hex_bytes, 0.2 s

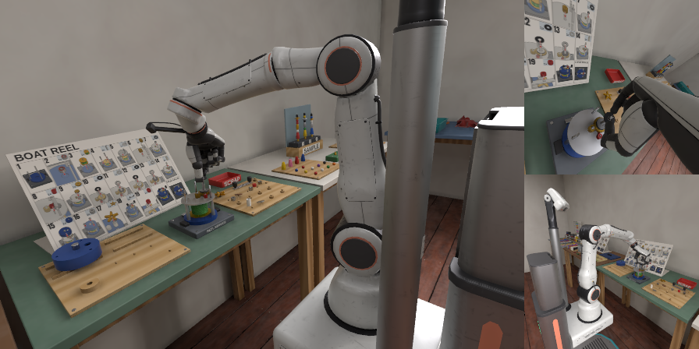R -217 286 900, -1 100 5, 2 -5 100, 11, tips 25 43 154, 25 87 157, 9 63 92, -14 60 82, -31 59 74. Base. Camera 426, -2 30 95, 100 8 0

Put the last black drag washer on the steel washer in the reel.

80A800835800800800FFF800800800800800800800800800800800800800800800800800800
